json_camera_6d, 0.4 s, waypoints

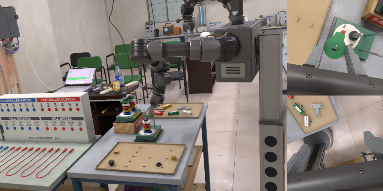R 326 -401 2202, 12 95 27, 45 -30 84, 110. L 38 99 1738, -32 88 34, 18 -30 94, 41. Base. Camera 746, -12 -95 -27
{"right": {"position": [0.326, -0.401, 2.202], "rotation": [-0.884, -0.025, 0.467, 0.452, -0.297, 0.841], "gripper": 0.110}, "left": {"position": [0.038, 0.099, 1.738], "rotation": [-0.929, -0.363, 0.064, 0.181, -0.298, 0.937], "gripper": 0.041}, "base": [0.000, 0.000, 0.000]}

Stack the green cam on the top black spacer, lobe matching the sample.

{"right": {"position": [0.326, -0.401, 2.201], "rotation": [-0.884, -0.025, 0.467, 0.452, -0.297, 0.841], "gripper": 0.110}, "left": {"position": [0.013, 0.073, 1.778], "rotation": [-0.913, -0.251, -0.321, -0.263, -0.238, 0.935], "gripper": 0.026}, "base": [0.000, 0.000, 0.000]}
